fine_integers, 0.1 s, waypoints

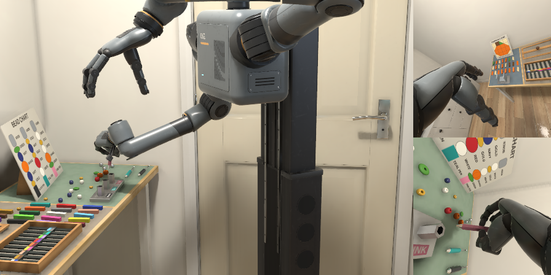R 311 -568 106, -40 -58 -70, 63 -74 25, 1, tips 17 33 107, 25 55 109, 6 45 64, -14 43 57. L 464 274 470, 6 -1 -100, -100 0 -6, 96, tips 17 13 122, 29 -106 123, 6 -107 125, -18 -107 121. Base. Camera 723 1416 639, -36 -90 -23, -93 38 -2
31054,-56841,10620,24164,7538,-8320,78,1732,3274,10716,2468,5531,10911,560,4474,6361,-1356,4293,5655,46431,27414,47005,-21952,21995,-797,9600,1686,1264,12196,2906,-10598,12349,560,-10690,12459,-1799,-10703,12099,0,0,0

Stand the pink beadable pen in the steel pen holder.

31808,-54749,11367,21682,8205,-9903,104,1843,3945,10434,2369,4935,10590,560,4475,6350,-1355,4293,5628,46415,27422,47080,-21917,21970,-741,9600,1684,1264,12196,2906,-10598,12349,560,-10690,12459,-1799,-10703,12099,3,0,-2
